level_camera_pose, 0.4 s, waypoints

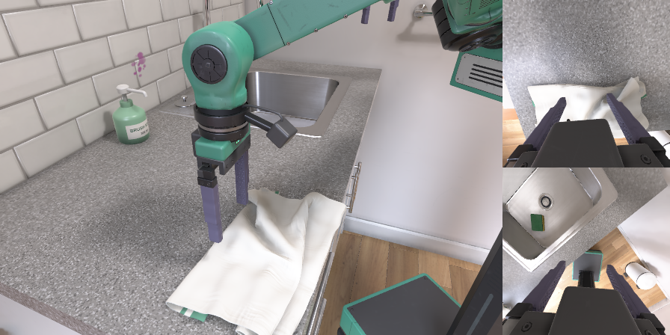R 351 134 987, 0 100 0, 93 0 37, 80. L -38 316 375, 0 100 0, 39 -1 92, 79. Camera 1284, -1 53 85, 100 2 0
R588534497500600500593500537080 L491579344500600500539499592079

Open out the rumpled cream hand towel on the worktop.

L492586339
